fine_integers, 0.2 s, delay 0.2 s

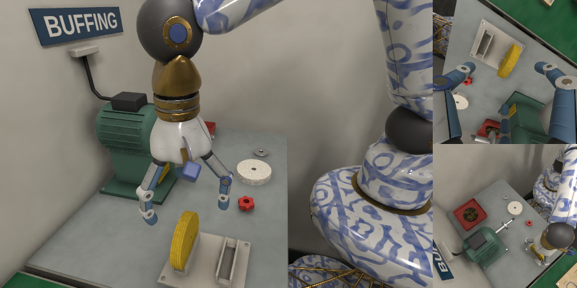R 476 245 150, 0 -1 -100, 100 -1 0, 113, tips 0 -64 146, 56 33 147, -56 32 147. Base. Camera 351 524 427, 21 -83 -51, -97 -25 0
47610,24545,15022,22220,22086,-48,11326,0,-6440,14647,5601,3260,14661,-5594,3247,14678,0,0,0

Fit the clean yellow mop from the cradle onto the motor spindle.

47320,25802,14166,22236,22107,37,11397,0,-6456,14644,5624,3273,14645,-5649,3283,14661,8,-5,0
